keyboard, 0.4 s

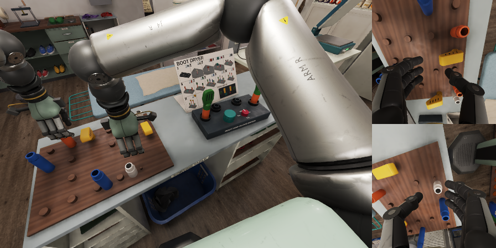R -181 424 302, 1 100 1, 29 0 -96, 45, tips 0 -33 144, 23 31 147, 0 30 146, -23 30 147. L -460 424 372, 0 100 0, -29 0 96, 45, tips 0 32 145, 23 -31 146, 0 -30 146, -23 -31 146. Base. Camera 1477, 0 73 68, 100 0 0

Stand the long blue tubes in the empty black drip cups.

B -16 94 0.1
